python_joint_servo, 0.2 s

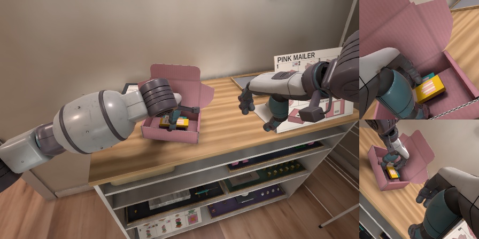R joints 97 64 -55 137 60 -75 32, 607 -180 206, 22 -9 -97, 81 57 13, 51, tips 21 22 153, 30 94 154, 6 94 155. L joints 87 38 -64 116 28 -87 65, 747 65 53, 14 0 -99, -99 1 -14, 51, tips 21 -23 154, 30 -93 155, 6 -97 155. Torso joints 412. Base. Head 4 41. Camera 229 6 511, 75 5 -66, 7 -100 0
right.servo_j([1.693, 1.122, -0.968, 2.393, 1.054, -1.312, 0.555])
right.gripper.move(0.051)
right.move_thumb(0.021, 0.022, 0.153)
right.move_index(0.030, 0.094, 0.154)
right.move_middle(0.006, 0.094, 0.155)
left.servo_j([1.527, 0.661, -1.123, 2.030, 0.485, -1.513, 1.139])
left.gripper.move(0.051)
left.move_thumb(0.021, -0.023, 0.154)
left.move_index(0.030, -0.093, 0.155)
left.move_middle(0.006, -0.097, 0.155)
torso.move(0.412)
base.move(0.000, 0.000, 0.000)
head.move(0.071, 0.715)

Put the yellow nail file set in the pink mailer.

right.servo_j([1.693, 1.123, -0.968, 2.395, 1.055, -1.312, 0.555])
right.gripper.move(0.052)
right.move_thumb(0.022, 0.022, 0.153)
left.servo_j([1.558, 0.665, -1.091, 2.054, 0.533, -1.549, 1.115])
left.gripper.move(0.052)
left.move_middle(0.007, -0.097, 0.155)
head.move(0.073, 0.715)
